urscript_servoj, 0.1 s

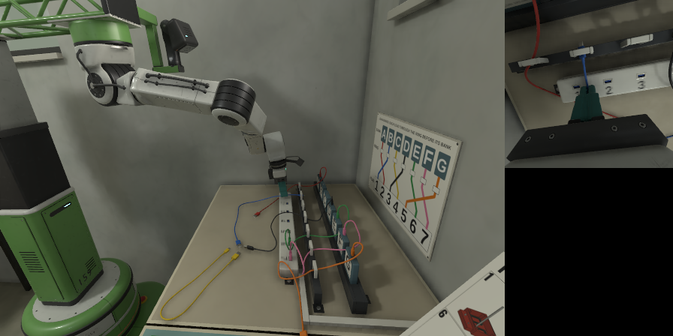R joints 18 83 -126 102 63 -57 -82, 819 193 59, 16 0 -99, -3 -100 0, 3. Torso joints 504. Base. Camera 790 -681 514, -10 93 -36, 99 9 -6
servoj([0.3121, 1.4550, -2.1993, 1.7725, 1.1059, -0.9994, -1.4327])
rq_move(248)
set_torso([0.504])
set_base([0.000, 0.000, 0.0000])

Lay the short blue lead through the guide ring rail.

servoj([0.2962, 1.4458, -2.1990, 1.7127, 1.0913, -0.9882, -1.4553])
rq_move(254)
set_base([0.000, 0.000, 0.0001])
